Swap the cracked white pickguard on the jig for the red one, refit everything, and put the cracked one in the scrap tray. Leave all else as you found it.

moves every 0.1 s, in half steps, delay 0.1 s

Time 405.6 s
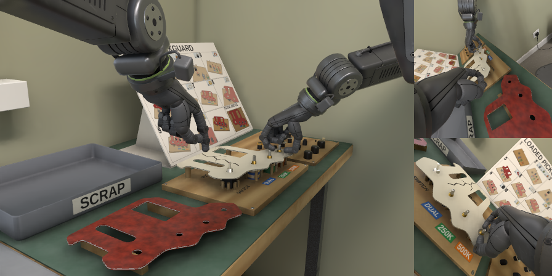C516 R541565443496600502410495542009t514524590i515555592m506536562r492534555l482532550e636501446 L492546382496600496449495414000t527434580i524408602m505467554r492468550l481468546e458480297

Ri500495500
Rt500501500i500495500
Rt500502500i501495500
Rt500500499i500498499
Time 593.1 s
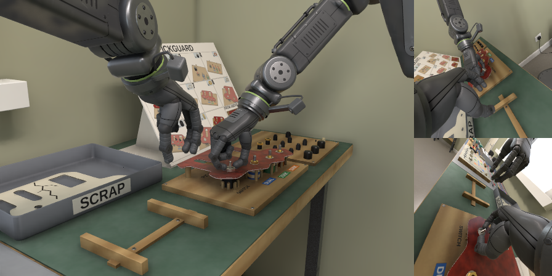C516 R512564413494600496416493447007t513525590i515553591m506536559r491533553l482533548e587474448 L492545382500600500449500414040t513487604i520434605m506435605r492466556l482467550e458479295

R502496496500392502500e490606477
R498498496498374502500i500501500m500500501
R496500496498360502500t501499500i500502500m500500502r500500501l500500501e400546441
R500500496496364502500t501503500i500497501m500500503r500500502l500500502
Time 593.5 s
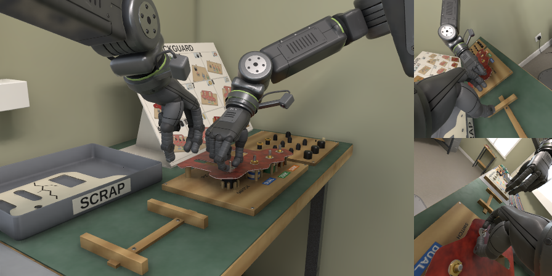C516 R513564412497600495444494417010t513523590i515555591m505536560r491534553l482533548e589491446 L493545382500600500449500414040t513487604i520434605m506435605r492466556l482467550e458479295

R504498496496400502500t501502500i500498500m500500502e409508446
R504496498498452500500t501505499i501496499m500500499r500501500l500500499
R504496498500524500500t500499500i500499500m500501500r500500501l501500500
R502496498502582498500t500503499i500497499m500500499r500500499e564486541
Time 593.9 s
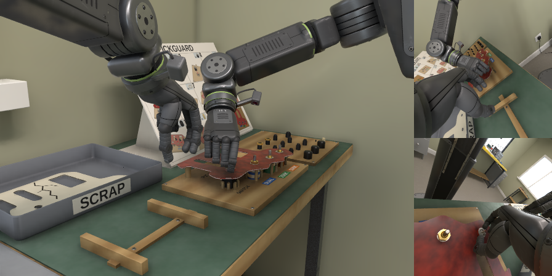C516 R512564412500600492507492401007t514525590i515553591m506536562r492534555l482533550e576494438 L492545382500600500449500414040t513487604i520434605m506435605r492466556l482467550e458479295

R506496499502622498500t500505498i500495498m500500497r500500498l500500498
R510494501500636500500t501507498i501495498m500500497l500500498e595452558
R512496503498632502500t501504498i501497499m500500497r500500498e568432545
R509498507498620502500t501503499m500500497r500500498l501500498e521396526
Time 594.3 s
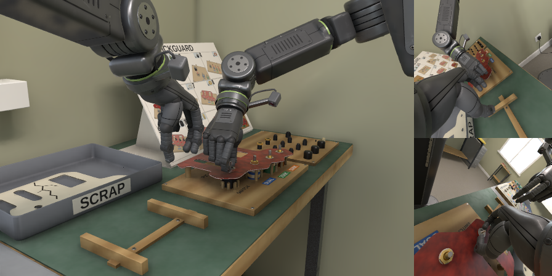C516 R512564412498600495459495409007t514525590i515552591m506537559r492534553l482533548e587491445 L492545382500600500449500414040t513487604i520434605m506435605r492466556l482467550e458479295

R507498507496602504500t501502499i500498499m500500499l500500499
R506500503496568504500t501500500i500499500m500500501r500500501l500500501
R504500498t500499500i499500500m500500502l500500501
R502500498t500498500i500501500
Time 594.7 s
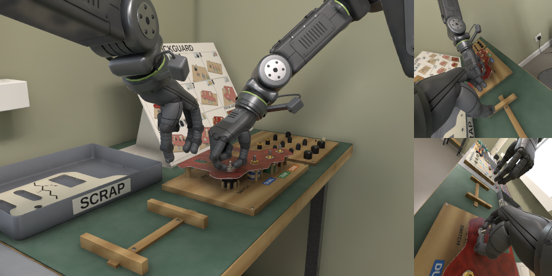C516 R512564413495600496416493446007t514525590i515553591m506537557r492534552l482533547e586474448 L492545382500600500449500414040t513487604i520434605m506435605r492466556l482467550e458479295

R502500498500504500500t500497501i500502500
Rt500497501i500503500
Rt499497500i499503500
Ri499503500m500500501r500500501l500500501
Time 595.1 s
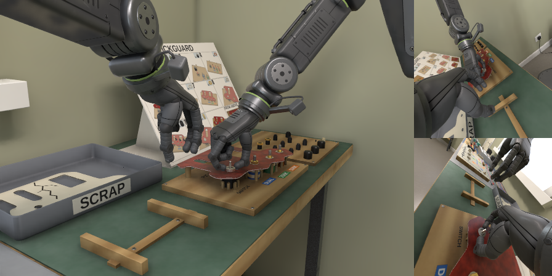C516 R512564413494600495413492451010t514523590i515554591m506537559r492534553l482533548e584470446 L492545382500600500449500414040t513487604i520434605m506435605r492466556l482467550e458479295

Rt500498500m500500502r500500502
Ri500502500m500500503l500500501
Rt501501500i500500501l500500502
R502498496500482500500t501502499i500498500
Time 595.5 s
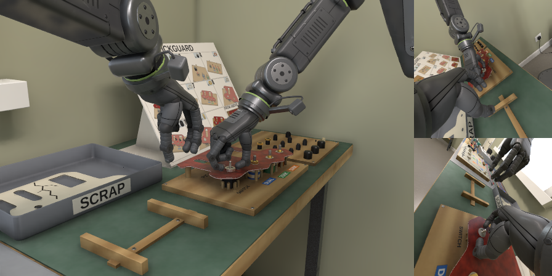C516 R512564413494600496413493451015t513520591i514558591m506536561r492534555l482533549e583470446 L492545382500600500449500414040t513487604i520434605m506435605r492466556l482467550e458479295

R506496499502456500500t501501500i500500501r500500501e570610523
R510494505500432500500i500499500
R511494507500410502500t500501500e532614497
R500496496498388502500e473592471
